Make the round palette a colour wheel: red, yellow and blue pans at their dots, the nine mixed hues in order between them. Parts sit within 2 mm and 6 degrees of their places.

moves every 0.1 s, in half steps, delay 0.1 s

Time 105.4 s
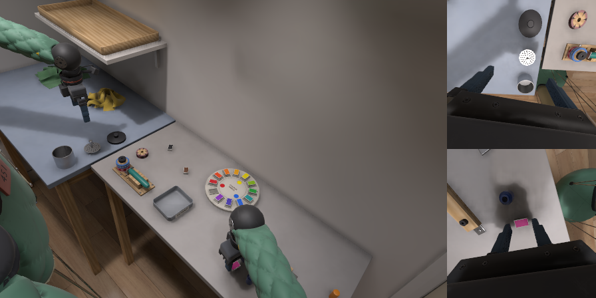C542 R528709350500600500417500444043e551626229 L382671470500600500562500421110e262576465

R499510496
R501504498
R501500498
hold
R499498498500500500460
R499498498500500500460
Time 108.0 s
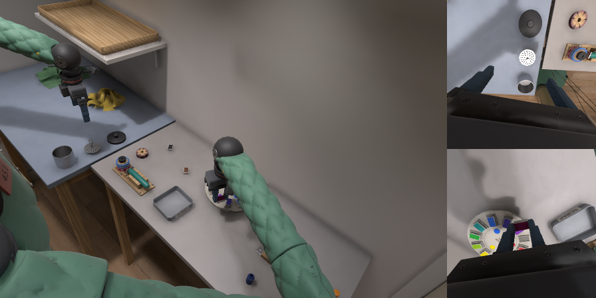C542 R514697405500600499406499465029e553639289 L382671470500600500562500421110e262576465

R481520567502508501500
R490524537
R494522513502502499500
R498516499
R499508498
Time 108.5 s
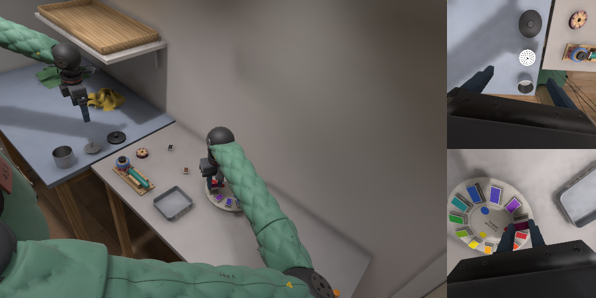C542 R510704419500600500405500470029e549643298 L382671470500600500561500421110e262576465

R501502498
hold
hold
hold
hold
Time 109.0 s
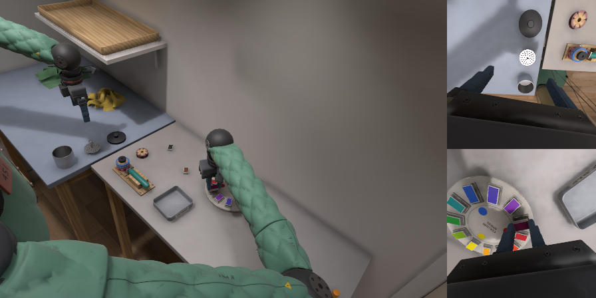C542 R510704419500600501405500470029e549643298 L382671470500600500562500421110e262576465

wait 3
R501498496
hold
hold
R499496498
R499500498
R496506499
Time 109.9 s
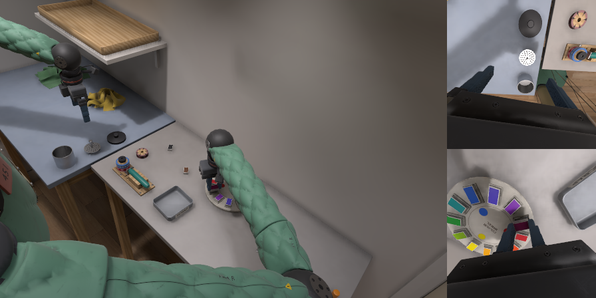C542 R510705418500600501405500470029e549643298 L382671470500600500562500421110e262576465

R496512499
R498512499
R501508498
R501506496
R501504496
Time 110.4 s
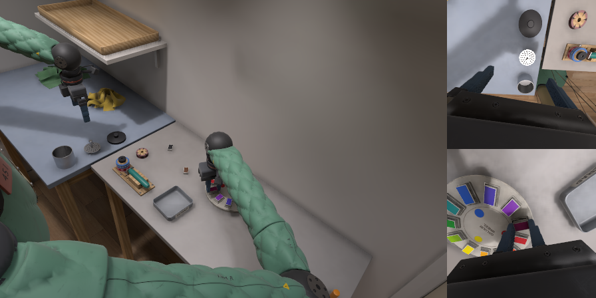C542 R510708419500600501405500470029e548644298 L382671470500600500562500421110e262576465

hold
R499502498500500500510
R499500498500500500507
hold
hold
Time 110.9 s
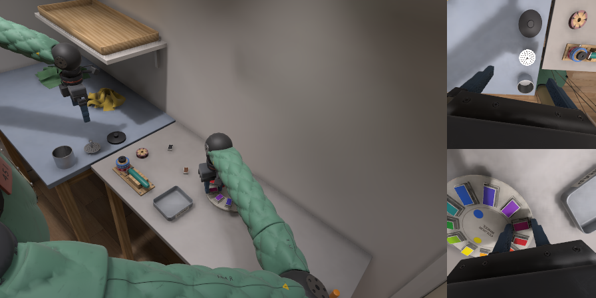C542 R510709419500600500405500470036e548645298 L382671470500600500562500421110e262576465

R501490498
R501478498
R501458498500498500540
R501434498500494500540
R506414502500490500540
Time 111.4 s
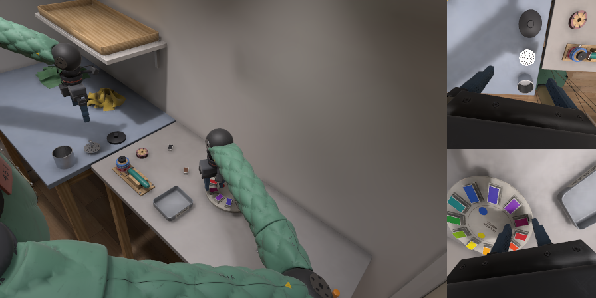C542 R510700419500600500405500468065e550641299 L382671470500600500562500421110e262576465

R511400505500488500540
R520406510499488502534
R531424517499488502500
R545450525498490499500
R554476532500492500500
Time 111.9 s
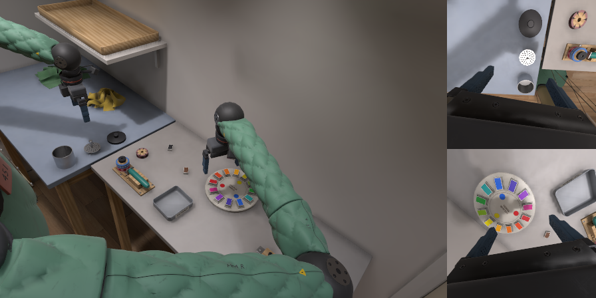C542 R517679423500600500409500458110e554629303 L382671470500600500562500421110e262576465

R550492529500492500500
R538496521
R520498510501498498500
hold
hold
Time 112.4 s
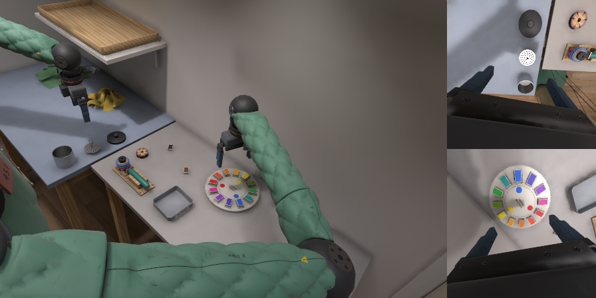C542 R526679429500600500411500454110e555627305 L382671470500600500562500421110e262576465

hold
R501498498
hold
hold
R501498498
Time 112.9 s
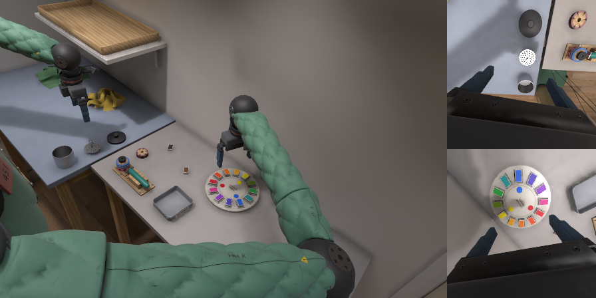C542 R526679429500600500411500454110e555627306 L382671470500600500562500421110e262576465

hold
hold
hold
hold
hold
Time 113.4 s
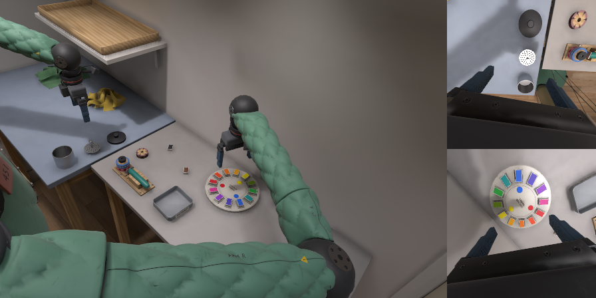C542 R526679429500600500411500454110e555627306 L382671470500600500562500421110e262576465

hold
hold
hold
hold
hold
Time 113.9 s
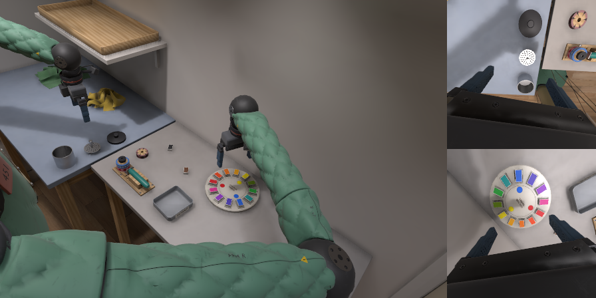C542 R526679429500600500411500454110e555627306 L382671470500600500562500421110e262576465

done
